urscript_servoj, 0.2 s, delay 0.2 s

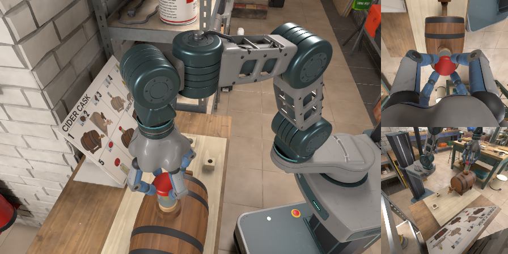R joints 11 -28 15 72 1 93 -98, 596 78 334, 0 0 -100, -40 92 0, 45, tips 0 -30 157, 32 0 157, 0 34 157, -31 0 157. Torso joints 592. Base. Camera 598 399 812, -13 -69 -71, -98 19 -1
servoj([0.1914, -0.4812, 0.2687, 1.2603, 0.0196, 1.6145, -1.7109])
rq_move(184)
set_thumb([0.000, -0.030, 0.157])
set_index([0.032, 0.000, 0.157])
set_middle([0.000, 0.034, 0.157])
set_ring([-0.031, 0.000, 0.157])
set_torso([0.592])
set_base([0.000, 0.000, 0.0000])

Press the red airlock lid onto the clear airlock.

servoj([0.1775, -0.4617, 0.2728, 1.2047, 0.0043, 1.6661, -1.7018])
rq_move(150)
set_thumb([0.000, -0.042, 0.157])
set_index([0.044, 0.000, 0.157])
set_middle([0.000, 0.045, 0.157])
set_ring([-0.042, 0.000, 0.157])
set_base([0.000, 0.000, 0.0001])
